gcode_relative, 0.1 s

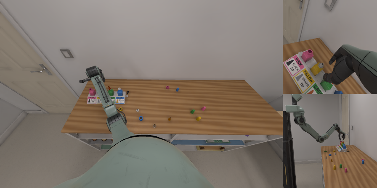R 665 410 162, 1 0 -100, 91 41 1, 25, tips 19 25 149, 19 86 150, 8 52 87, -13 48 79. Base. Head 5 50. Camera 107 7 758, 64 5 -77, 8 -100 0

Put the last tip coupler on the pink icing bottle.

G91 G1 X-7.0 Y-17.4 Z3.1 A0.0 B0.0 C0.0 S23.8
